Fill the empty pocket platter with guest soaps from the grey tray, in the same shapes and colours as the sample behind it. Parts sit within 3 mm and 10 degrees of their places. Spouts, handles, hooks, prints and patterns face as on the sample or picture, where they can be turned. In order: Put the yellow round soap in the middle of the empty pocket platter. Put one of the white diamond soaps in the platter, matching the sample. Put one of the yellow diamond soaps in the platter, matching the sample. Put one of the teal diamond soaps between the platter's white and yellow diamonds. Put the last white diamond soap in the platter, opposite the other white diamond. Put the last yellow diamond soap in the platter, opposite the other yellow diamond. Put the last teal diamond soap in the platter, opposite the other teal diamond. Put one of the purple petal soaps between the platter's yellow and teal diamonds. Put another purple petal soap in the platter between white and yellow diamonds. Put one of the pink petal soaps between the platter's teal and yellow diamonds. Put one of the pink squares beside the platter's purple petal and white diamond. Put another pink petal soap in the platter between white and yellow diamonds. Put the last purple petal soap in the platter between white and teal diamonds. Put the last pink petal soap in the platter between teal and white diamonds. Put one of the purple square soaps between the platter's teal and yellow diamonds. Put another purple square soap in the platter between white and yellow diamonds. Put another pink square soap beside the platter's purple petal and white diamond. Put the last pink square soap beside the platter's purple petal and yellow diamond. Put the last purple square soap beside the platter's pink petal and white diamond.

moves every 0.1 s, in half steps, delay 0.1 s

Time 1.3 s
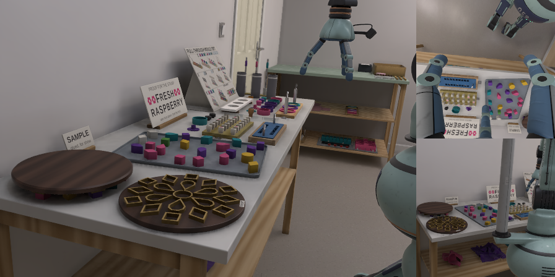C516 R591526544500600500431500427142t500418647i571541647m429541647e631420480

hold
B504499505
B514496519
B528492537
B540489553
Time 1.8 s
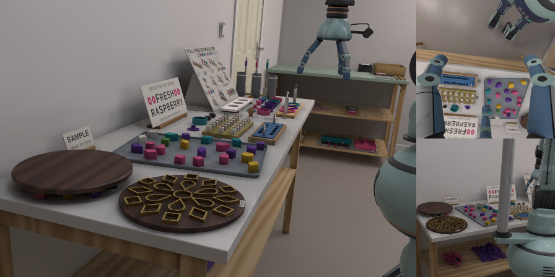C516 R587526544500600501434500425142t500418647i571541647m429541647e630420482

B547488561
B549488564
B545489559
B536491549
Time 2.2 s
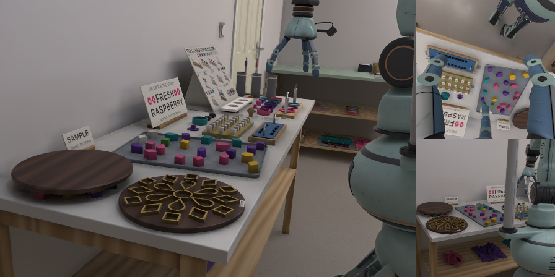C516 R568526553500600500447500415142t500418647i571541647m429541647e619420498

B524494533
B511497515
hold
hold
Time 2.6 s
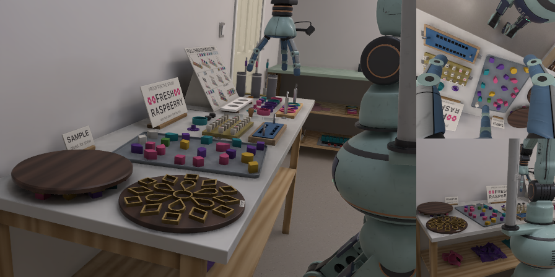C516 R553526556500600500456500410142t500418647i571541647m429541647e611420506

hold
hold
hold
hold
